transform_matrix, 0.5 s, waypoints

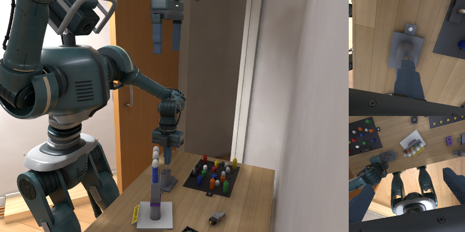R 413 -50 533, 0 0 -100, 0 -100 0, 110. L 352 108 99, 1 0 -100, 100 1 1, 0. Base. Camera 721 -747 596, -36 88 -32, 92 38 3
right matrix: 1.000 0.000 0.000 0.413 0.000 -1.000 0.000 -0.050 0.000 0.000 -1.000 0.533; gripper: 0.110
left matrix: -0.009 1.000 0.005 0.352 1.000 0.009 0.002 0.108 0.002 0.005 -1.000 0.099; gripper: 0.000
base: 0.000 0.000 0.000

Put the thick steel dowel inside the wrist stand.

right matrix: 1.000 0.000 0.000 0.413 0.000 -1.000 0.001 -0.050 0.000 -0.001 -1.000 0.533
left matrix: -0.009 1.000 0.004 0.352 1.000 0.009 -0.003 0.108 -0.003 0.004 -1.000 0.081
